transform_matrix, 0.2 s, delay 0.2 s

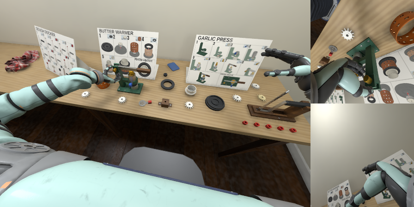R 410 -260 1270, 26 96 -10, 96 -25 11, 81, tips 13 -10 103, 18 89 104, 3 90 105. L 516 338 1069, 100 0 -2, 1 51 86, 40, tips 12 -13 105, 17 -66 106, 3 -66 105. Base. Camera 85 14 1456, 55 11 -83, 19 -98 -1
right matrix: -0.083 0.962 0.261 0.410 0.121 -0.250 0.961 -0.260 0.989 0.111 -0.096 1.270; gripper: 0.081; thumb: 0.013 -0.010 0.103; index: 0.018 0.089 0.104; middle: 0.003 0.090 0.105
left matrix: -0.013 0.014 1.000 0.516 0.861 0.508 0.004 0.338 -0.508 0.861 -0.019 1.069; gripper: 0.040; thumb: 0.012 -0.013 0.105; index: 0.017 -0.066 0.106; middle: 0.003 -0.066 0.105
base: 0.000 0.000 0.000

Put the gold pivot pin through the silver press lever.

right matrix: -0.082 0.962 0.261 0.410 0.121 -0.250 0.961 -0.260 0.989 0.111 -0.096 1.270
left matrix: -0.013 0.015 1.000 0.463 0.861 0.508 0.004 0.347 -0.508 0.861 -0.019 1.065
